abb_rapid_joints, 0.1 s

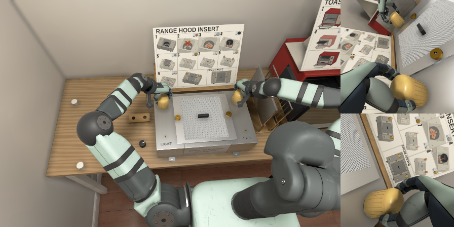R joints 134 32 49 112 52 10 -35, 542 -182 183, 7 -21 -98, 96 27 1, 49, tips 13 8 104, 20 70 105, 5 69 105, -8 36 46. L joints 137 36 27 95 11 -35 -80, 541 188 183, 2 1 -100, -43 90 0, 49, tips 13 -8 105, 20 -70 105, 5 -70 105, -9 -37 47. Torso joints 744. Base. Camera 23 204 975, 48 -5 -87, -8 -100 1
T_ROB_R: MoveAbsJ [134.3,32.4,48.6,111.7,52.3,9.8,-35.3], vmax, fine, tool0;
T_ROB_R: g_MoveTo 49.4;
T_ROB_R: Set_thumb [12.7,7.5,104.5];
T_ROB_R: Set_index [19.7,69.8,105.5];
T_ROB_R: Set_middle [4.6,69.3,105.4];
T_ROB_R: Set_ring [-8.3,36.4,46.5];
T_ROB_L: MoveAbsJ [137.2,35.9,27.0,95.0,11.0,-34.6,-80.1], vmax, fine, tool0;
T_ROB_L: g_MoveTo 49.4;
T_ROB_L: Set_thumb [13.4,-8.2,104.6];
T_ROB_L: Set_index [20.2,-70.1,105.1];
T_ROB_L: Set_middle [5.3,-70.3,105.4];
T_ROB_L: Set_ring [-8.6,-36.6,47.0];
Set_torso [743.6];
Set_base [0.0,0.0,0.0];

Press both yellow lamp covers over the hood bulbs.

T_ROB_R: MoveAbsJ [133.2,32.2,48.1,111.8,51.5,11.1,-35.2], vmax, fine, tool0;
T_ROB_R: g_MoveTo 33.4;
T_ROB_R: Set_thumb [13.7,37.6,98.0];
T_ROB_R: Set_index [18.8,55.3,103.5];
T_ROB_R: Set_middle [4.6,55.8,101.9];
T_ROB_R: Set_ring [-8.3,36.4,47.5];
T_ROB_L: MoveAbsJ [136.1,35.9,26.8,95.2,10.5,-33.6,-80.4], vmax, fine, tool0;
T_ROB_L: g_MoveTo 34.0;
T_ROB_L: Set_thumb [14.4,-38.8,98.1];
T_ROB_L: Set_index [19.2,-55.6,103.7];
T_ROB_L: Set_middle [4.7,-55.8,101.9];
Set_base [0.1,-0.2,0.0];
